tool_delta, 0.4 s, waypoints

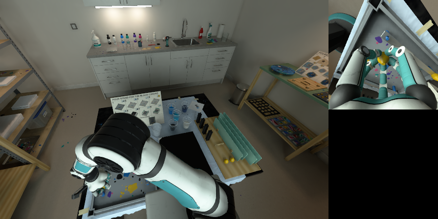R -339 796 210, 1 100 0, 6 0 100, 22, tips 0 -19 146, 19 -7 146, 12 15 146, -11 16 146, -18 -6 146. Base. Camera 914, 0 70 72, 100 0 0

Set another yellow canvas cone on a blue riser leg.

R518497513500501500485t500514493i480509488m487484488r515484486l520505489
